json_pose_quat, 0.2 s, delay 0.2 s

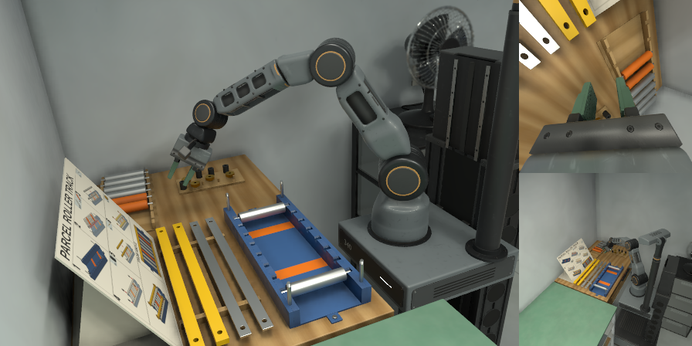R 557 -286 127, 55 -6 -83, 78 -30 54, 34. Base. Camera 691 813 616, -28 -86 -42, -94 34 -8
{"arm": {"position": [0.557, -0.286, 0.127], "rotation": [0.193, 0.776, 0.560, 0.217], "gripper": 0.034}, "base": [0.000, 0.000, 0.000]}

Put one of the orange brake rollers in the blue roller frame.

{"arm": {"position": [0.630, -0.333, 0.118], "rotation": [0.129, 0.908, 0.259, 0.302]}}
